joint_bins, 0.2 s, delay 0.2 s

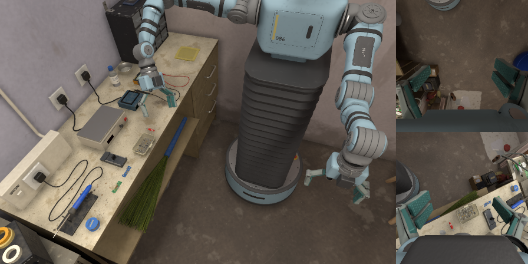R joints -30 105 96 -42 32 89, 418 -413 194, 46 37 -80, 86 -39 32, 120. L joints 68 0 46 0 -114 0, 552 212 202, 0 0 -100, 0 100 0, 120. Torso joints 359. Camera 988 16 902, -57 -28 -77, -36 93 -6

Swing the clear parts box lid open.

122 110 128 183 96 96 255 128 128 128 128 128 128 255 128
